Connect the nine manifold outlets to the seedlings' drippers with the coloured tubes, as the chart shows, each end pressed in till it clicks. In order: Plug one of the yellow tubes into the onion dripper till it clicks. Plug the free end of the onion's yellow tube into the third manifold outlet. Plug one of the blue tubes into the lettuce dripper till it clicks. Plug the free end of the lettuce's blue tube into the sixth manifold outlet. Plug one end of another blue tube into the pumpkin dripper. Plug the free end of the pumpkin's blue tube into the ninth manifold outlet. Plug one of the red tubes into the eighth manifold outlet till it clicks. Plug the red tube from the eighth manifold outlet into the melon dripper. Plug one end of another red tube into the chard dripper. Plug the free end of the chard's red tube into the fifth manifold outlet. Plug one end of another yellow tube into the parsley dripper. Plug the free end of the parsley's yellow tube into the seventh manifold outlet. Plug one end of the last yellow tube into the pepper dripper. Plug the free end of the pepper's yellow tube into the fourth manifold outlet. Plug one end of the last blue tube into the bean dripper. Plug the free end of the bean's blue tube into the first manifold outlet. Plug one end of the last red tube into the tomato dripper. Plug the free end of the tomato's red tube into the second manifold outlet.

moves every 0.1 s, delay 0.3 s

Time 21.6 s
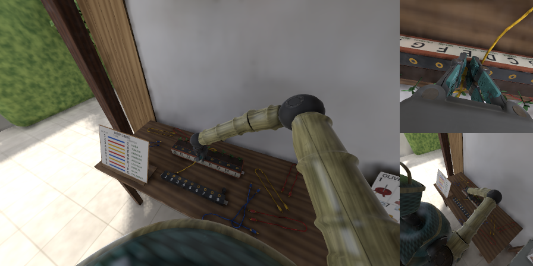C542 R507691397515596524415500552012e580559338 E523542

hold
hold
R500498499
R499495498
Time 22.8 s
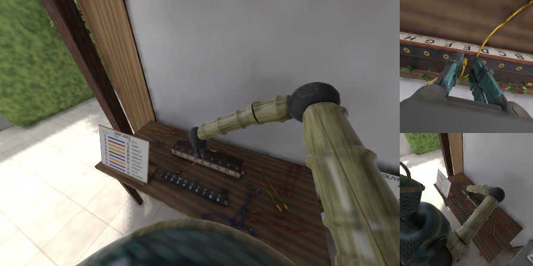C542 R505676394515596524415500552024e582549336 E523542

R485493495482505511500e519529503
R484507498477506516490e522550506
R481516499474507519500e518563507
R478519498474508520500e513571506
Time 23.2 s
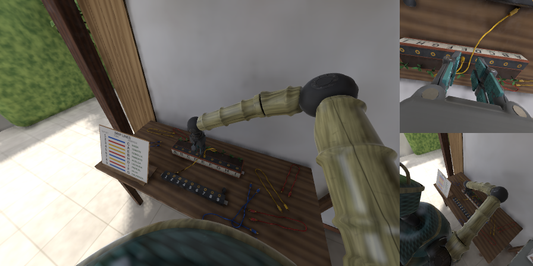C542 R501663391508599513416500555036e586543333 E523542

R474520496476509520500
R473522496478510520500
R471524495481510519512e497565500
R469526494484510517500e495562497
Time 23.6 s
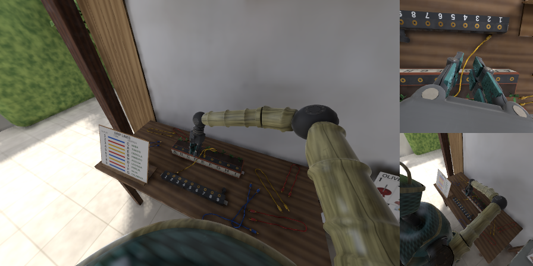C542 R492669389481595477423500564024e593567336 E523542

R468530492489511513500e495551495
R468535491494513508500e493540496
R469539491498513504500e493530496
R474540492501512500500e491521498
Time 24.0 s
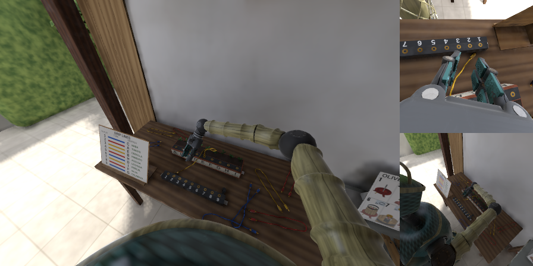C542 R479679387453578458434500575036e592593335 E523542

R481534494502510498500e493512499
R487524496502507497500e494506500
R493513498501504498500e496503500
hold
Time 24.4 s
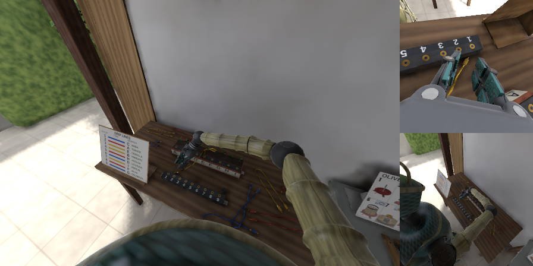C542 R467695383444575465448500585036e588607334 E523542

hold
R500501499
hold
hold
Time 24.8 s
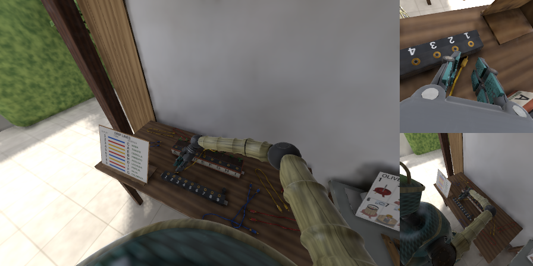C542 R465700383444576469452500588036e586609334 E523542

R500501500500504501490
R500502499499509503500
R501503498498513504500
R501504498498515505500
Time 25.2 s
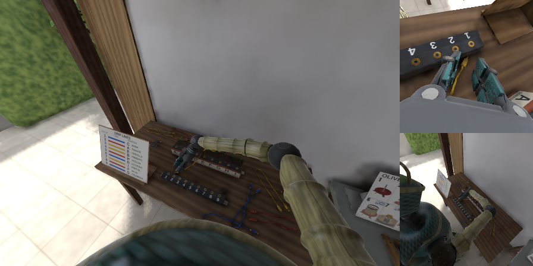C542 R465700383443576469453500588036e586609334 E523542

R502505499498515506500e522511490
R501505498499515506500e522512489
R501505497499516506500
R501504497499516506500
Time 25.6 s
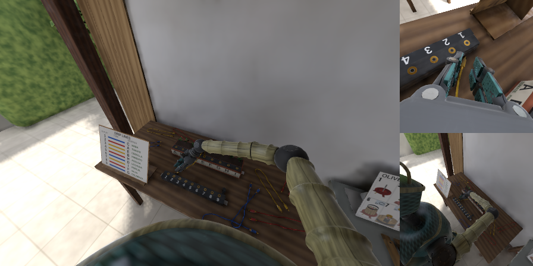C542 R465701382434572480471500596026e592610332 E523542

R501508497500512505500
R501511499500507503500
R500513500500504501500
R500512500
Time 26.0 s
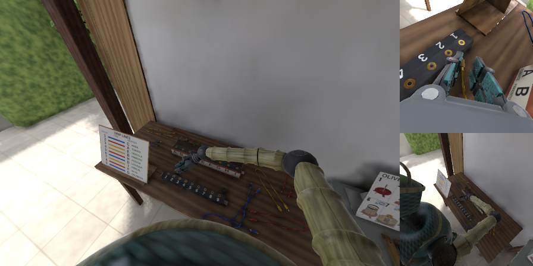C542 R465704381425566495493500600026e601614328 E523542

R500509500500500500500
R500506500
R500504499
hold
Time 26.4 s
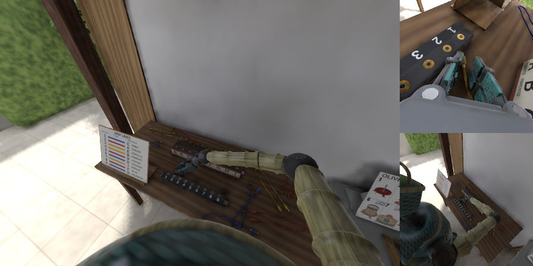C542 R466709381424564499498500600026e602617327 E523542

hold
R500503500
R500502500500500500490
R500502499500500500490e500504499
R499502499500500500490e500503499
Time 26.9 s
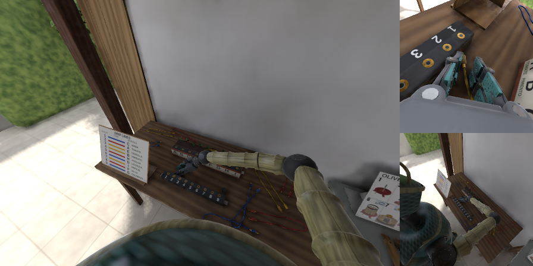C542 R465709381423564499498500600026e602618327 E523542

R499501499500500499492e499501500
R499501500500500499494e499500500
Re499500500
hold
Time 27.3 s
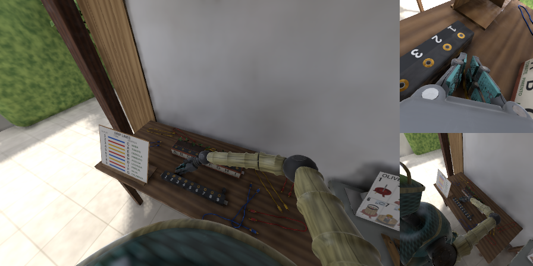C542 R465709381423564499498500600009e602619326 E523542

hold
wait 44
R499496501
R499490502
R497480506501502500500
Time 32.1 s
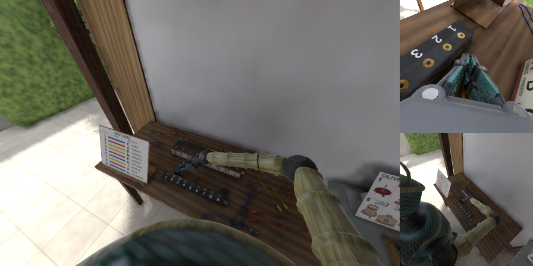C542 R465710381424564499498501600004e602619326 E523542

R495473510500504500500
R494471515500509500500
R493475516500513500500
R494487514500516500500
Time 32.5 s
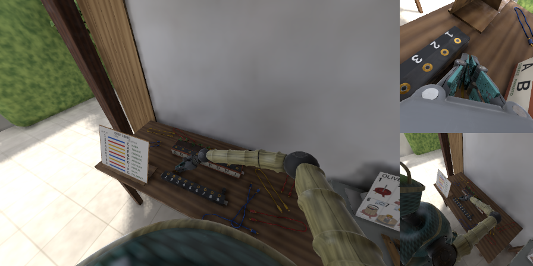C542 R465704383423564501501500600004e602615327 E523542

R495501510500518500500
R497517505500516500500
R499526502500513500500
R500525500500509500500
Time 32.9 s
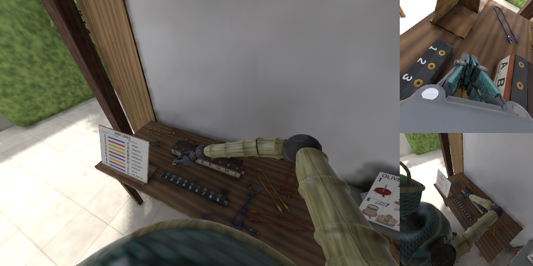C542 R462696389425564516521500598004e597597333 E523542

R501518500
R501513500
R500510500
R500506500500501500500
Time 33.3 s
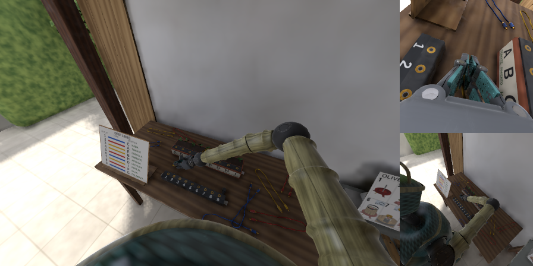C542 R462705390429564528537500593004e584586338 E523542

R499504499
hold
hold
hold
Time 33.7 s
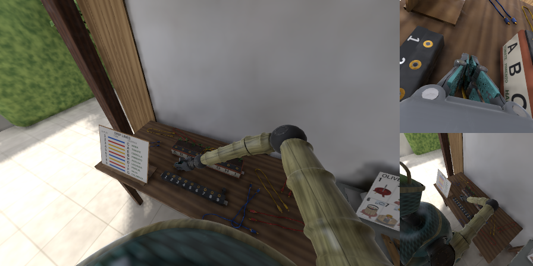C542 R462709390429564529538500593004e583589338 E523542

hold
R500500500500500500517
hold
hold
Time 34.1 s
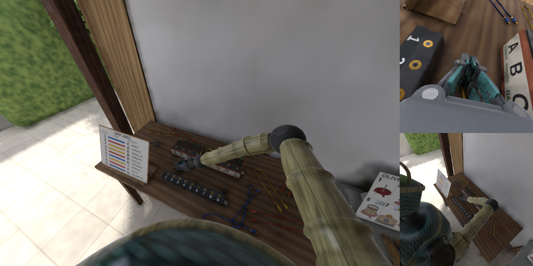C542 R462709390429564529538500592004e582589338 E523542

hold
R500500499501500501500
R501499499502500504500
R502499499503500508500e533540486
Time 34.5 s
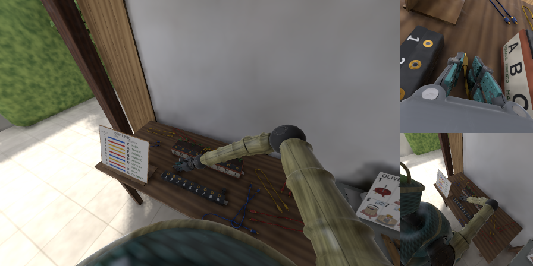C542 R462709390429564529538500592021e583589338 E523542

R503499500504500511500e545562476
R503500500505500512500
R504500500505500511500
R503499500504500510500
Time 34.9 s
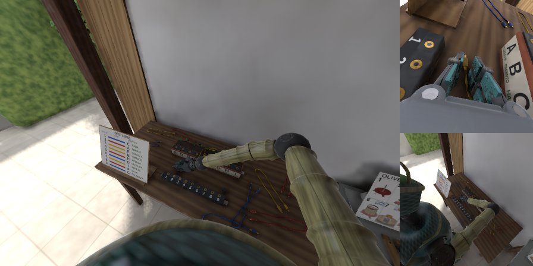C542 R462709390424557531538500593021e589597336 E523542

R503500500504500509500e522580452
R503501500504500509500
R504502500504501508500
R504502500
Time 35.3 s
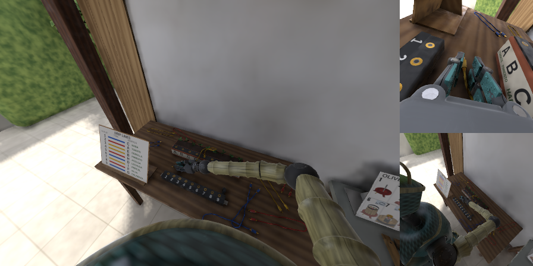C542 R463708389416544533537500593021e605626322 E523542

hold
R500500500500500501500
R500500499500500501500
hold
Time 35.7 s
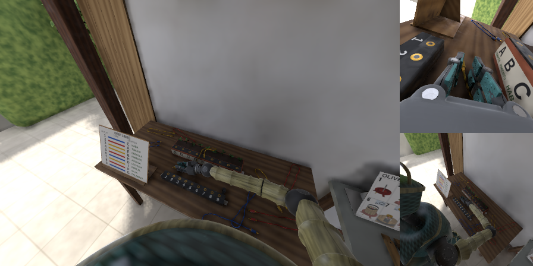C542 R464709390413535535538500593021e608651305 E523542

hold
hold
R499500500
R499500500
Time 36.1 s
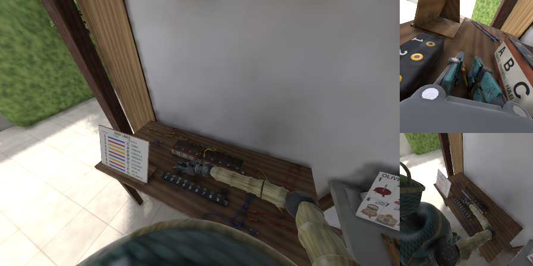C542 R464709389413534535538500593021e608653304 E523542

hold
hold
R499500500500500500511
hold
R500500500
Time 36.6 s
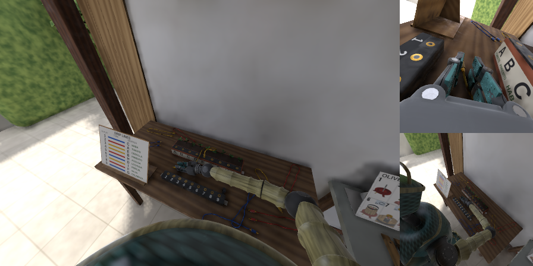C542 R464709389413534535538500593021e608653304 E523542

hold
R499499500500498499500
R496498501499495497500
R492498502498491494500
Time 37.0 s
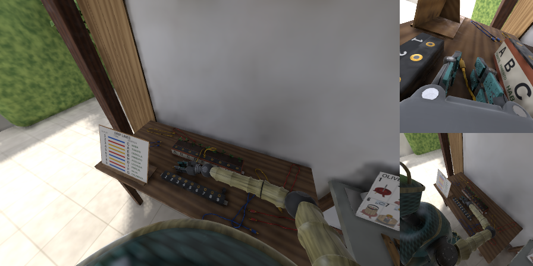C542 R463709389413534535538500593032e608653304 E523542

R490498502497488491500
R489499501497486490500
R489499501498486490500e481483521
R490500501498488492500
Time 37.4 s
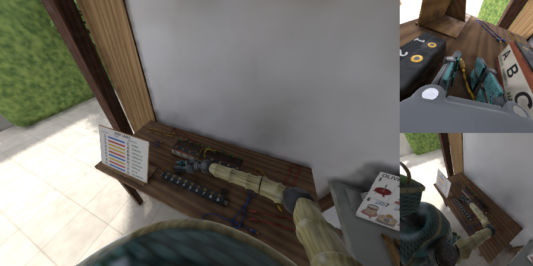C542 R461709390412540526528500596032e606651307 E523542

R494503501499493495500
R498503501500497497500
hold
hold
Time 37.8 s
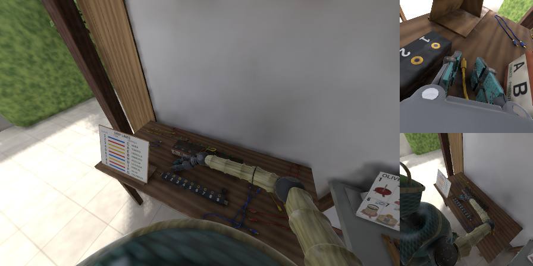C542 R457708390415552509510500599032e599644316 E523542

hold
R497500499500499500500
R494498499500497500500
R490498499500495500500
R490500499500494500500
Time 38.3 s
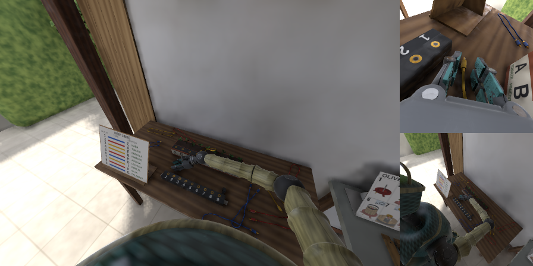C542 R457709390416553508509500600032e597642317 E523542

R492502499500495500500
R495503499500497500500
hold
hold
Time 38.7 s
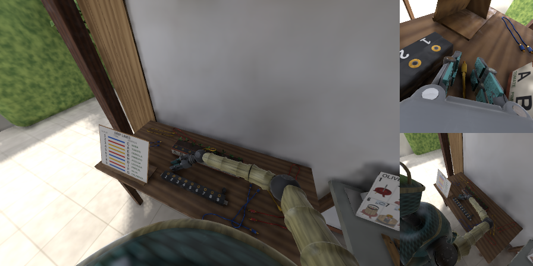C542 R454709390415553502502500600032e593643318 E523542

R498500501
R496498501500500500490
R496498501500500500468
hold
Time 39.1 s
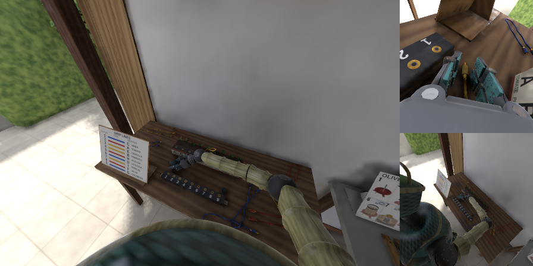C542 R452709390415553499499500600032e591644318 E523542

hold
hold
R500497500
R500492500500499500500e502497501
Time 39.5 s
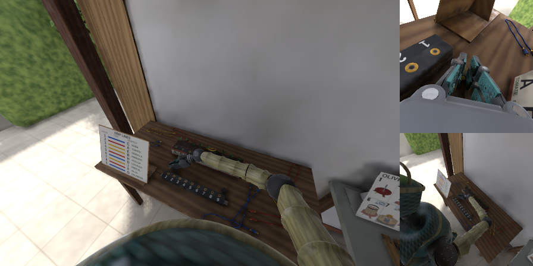C542 R451709390415553499499500600012e590644319 E523542

R500484499500498498500e503488505
R500475498500497496500e504477511
R499465498500494493500e503463518
R498459497501492491500e500452523
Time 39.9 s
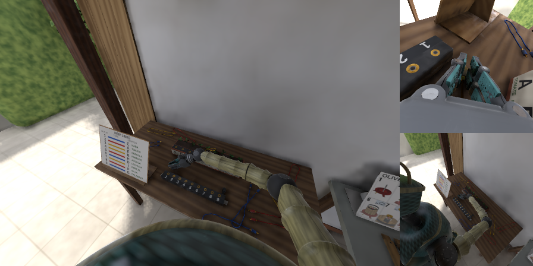C542 R451707390415553499499500600012e591643319 E523542

R497452496501489488500e495442526
R498448495502488486500e490437526
R498447494502487484500e485437523
R498447494503487484500e481438520
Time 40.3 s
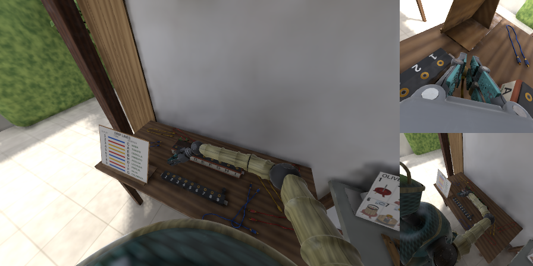C542 R451693389421561494492500600012e592628326 E523542

R497447493504487485500e479437517
R498447493504486485500e477440513
R499447492505486485500
R500448490506487485500e480443505
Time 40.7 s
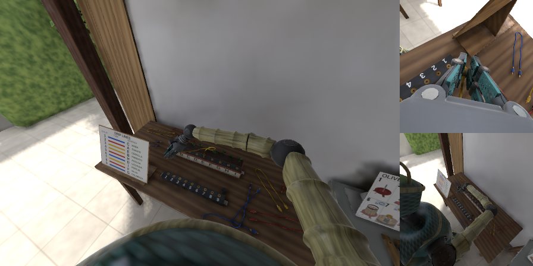C542 R451671387438577484474499597012e587601336 E523542

R505451483508486485500e483444502
R510458477509485484500e487443498
R515473471510484484500e492448495
R518491468510484484500e494457494
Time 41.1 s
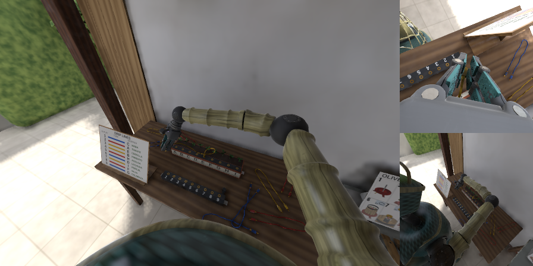C542 R451649384460589481456499590012e579576340 E523542

R518515471511485485500e492472496
R516534478512485486500e488482498
R512546485511486488500e482493501
R510549490511488489500e480498502
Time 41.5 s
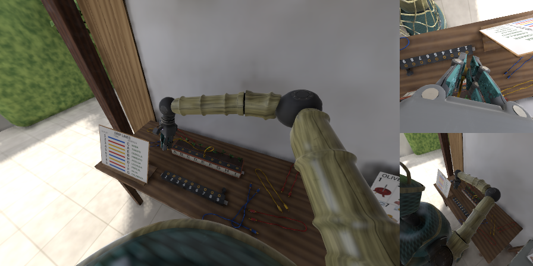C542 R457637373485598489436499577012e576554338 E523542

R508552491512488490500e477502503
R507551492512488491500e474503503
R505550493512488493500e475510504
R504548495512489493500e487532507
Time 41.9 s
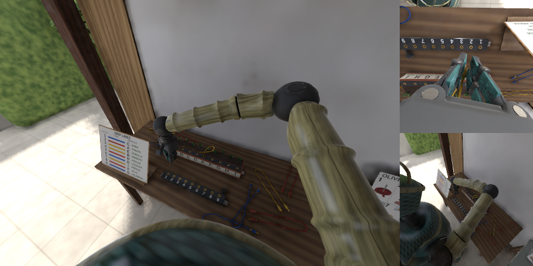C542 R463654365504600505422500562012e569550338 E523542

R503541497510491495500e499546507
R502534498508493496500e500540505
R501523498506495497500e499528503
R499513498504497499500e500516501
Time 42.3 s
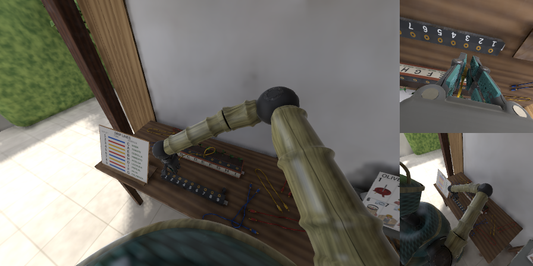C542 R466677363513596524412500547012e560557340 E523542

Re502510501
R501501500501500500500
hold
hold
